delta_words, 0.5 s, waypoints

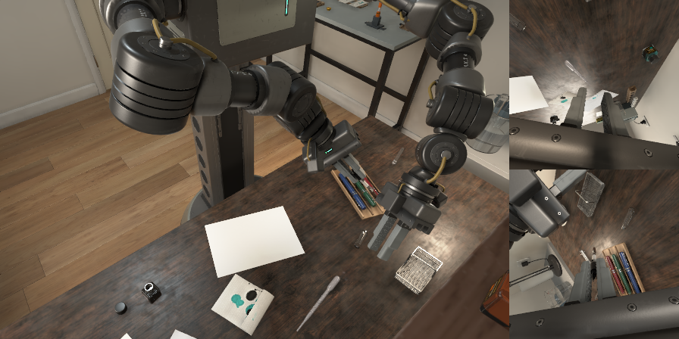R 219 531 512, 68 72 -12, -73 68 -3, 9. L 241 575 355, -44 77 -47, 25 -40 -88, 24. Base. Camera 707, 0 71 71, 100 0 0

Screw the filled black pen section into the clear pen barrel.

R left 3 up 6 away 7 tipnear 6 ccw 6 tipleft 1 close 9 L right 11 down 1 away 24 tipnear 2 cw 4 tipright 2 open 7 B500500500
